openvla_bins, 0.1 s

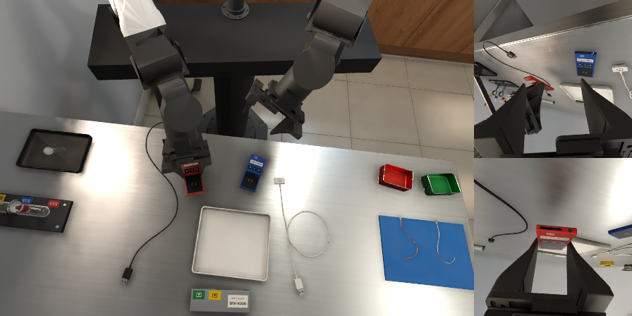R -101 30 560, 11 88 46, 98 -18 12, 40. L 51 -84 556, -56 61 56, 80 57 18, 75. Camera 588, 4 -36 -93

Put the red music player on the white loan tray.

138 142 121 128 127 123 120 128 128 128 128 128 128 255
